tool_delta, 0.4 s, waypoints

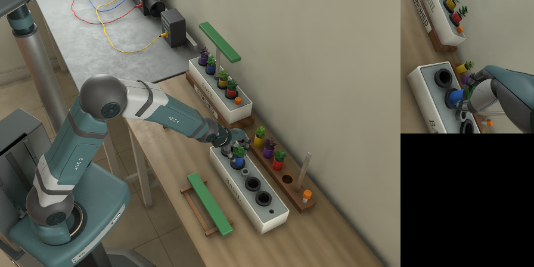R 127 1034 790, 22 96 -15, 68 -4 74, 28, tips 15 25 125, 21 68 126, 4 68 126. Base. Camera 1154, 0 76 65, 100 0 0

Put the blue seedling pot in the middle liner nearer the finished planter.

R505499517500500500485t501508499i500495499m500497499 B500500500
